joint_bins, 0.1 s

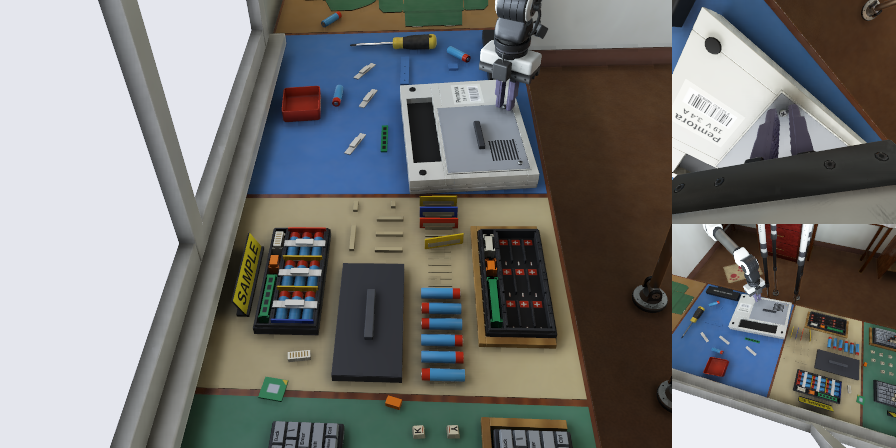R joints 65 93 -105 127 -97 76 4, 618 -23 816, 1 0 -100, -84 54 0, 13. Torso joints 642. Base. Camera 813 1228 1679, 11 -71 -69, -99 -7 -8

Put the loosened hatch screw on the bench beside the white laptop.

129 126 129 128 127 130 174 30 128 128 128 128
